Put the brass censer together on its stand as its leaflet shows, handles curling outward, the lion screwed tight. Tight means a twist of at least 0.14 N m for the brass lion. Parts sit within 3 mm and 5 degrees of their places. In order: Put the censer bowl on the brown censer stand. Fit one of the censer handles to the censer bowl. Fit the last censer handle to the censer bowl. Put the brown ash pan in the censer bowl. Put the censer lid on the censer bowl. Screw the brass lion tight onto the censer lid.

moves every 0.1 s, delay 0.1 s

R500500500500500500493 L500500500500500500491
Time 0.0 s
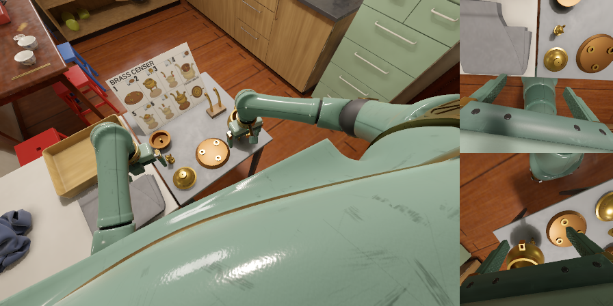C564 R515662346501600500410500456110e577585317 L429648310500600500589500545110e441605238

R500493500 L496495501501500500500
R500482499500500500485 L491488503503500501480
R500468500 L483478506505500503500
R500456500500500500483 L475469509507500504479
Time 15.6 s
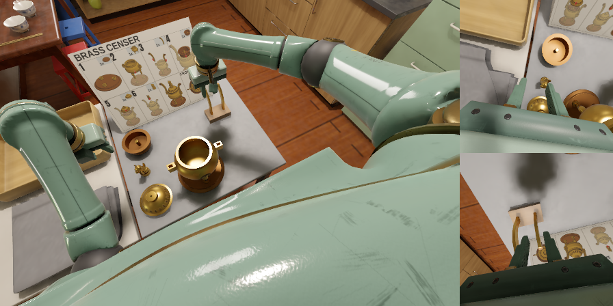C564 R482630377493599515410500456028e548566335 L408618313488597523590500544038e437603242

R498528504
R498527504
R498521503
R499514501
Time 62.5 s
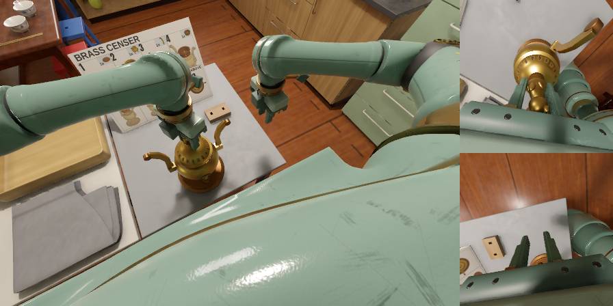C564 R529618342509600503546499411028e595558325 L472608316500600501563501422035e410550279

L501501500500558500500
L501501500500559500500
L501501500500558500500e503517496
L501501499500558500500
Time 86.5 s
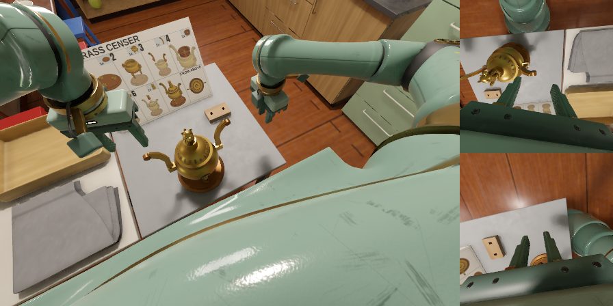C564 R529618342509600503546499411028e595558325 L446585301500600501402500483057e386543262

hold
hold
hold
hold
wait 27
done
